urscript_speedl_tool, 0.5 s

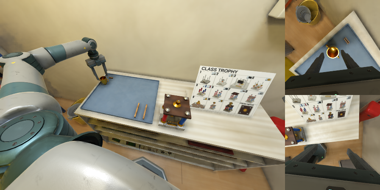R 549 247 167, 0 100 0, 88 0 -47, 128. L -345 505 654, 0 100 0, 71 0 70, 73. Head 28 49. Camera 602, 0 75 66, 100 0 0

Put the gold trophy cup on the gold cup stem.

speedl(in_tool([0.000, 0.000, 0.000, 0.00, 0.00, 0.00]), a=5) # right
rq_move(0) # right
speedl(in_tool([0.001, 0.001, 0.047, 0.00, 0.00, -0.03]), a=5) # left
rq_move(109) # left
set_head([0.00, 0.00])
